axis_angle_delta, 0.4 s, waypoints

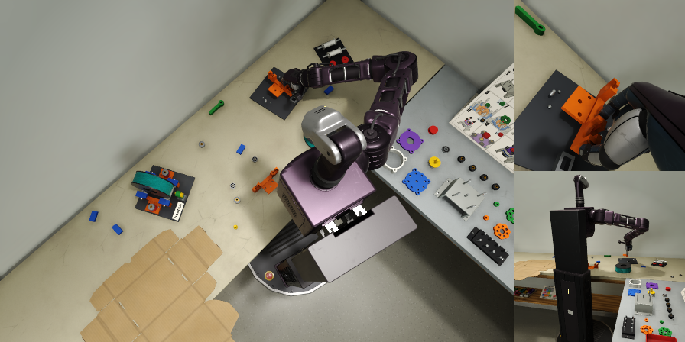R 483 -218 99, 0 -1 -100, 97 26 0, 17, tips 14 19 104, 14 59 105, 5 38 53, -9 36 47, -18 35 43. Base. Camera -67 234 1305, 26 -14 -96, -50 -87 -1

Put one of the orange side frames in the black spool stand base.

position: 0.8 3.8 0.2; rotation: 0.05 0.02 1.00 9.3; gripper: 0.2; thumb: 0.2 2.1 -0.6; index: 0.2 -2.1 -0.7; middle: 0.0 -0.1 0.1; ring: 0.0 0.0 0.0; little: 0.1 -0.1 0.1
base: 0.1 0.0 0.0
